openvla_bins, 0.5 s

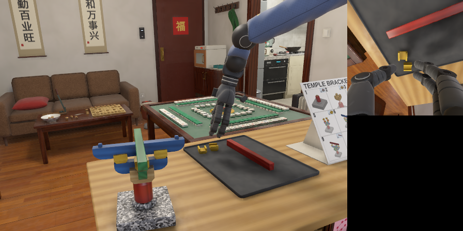R 160 52 1009, -25 94 24, 0 25 -97, 43, tips 0 -33 176, 15 32 179, -15 32 178. Base. Camera 430, -4 -96 -27

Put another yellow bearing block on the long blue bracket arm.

132 141 139 128 126 127 72 128 128 128 128 128 128 128 128 128 128 128 128
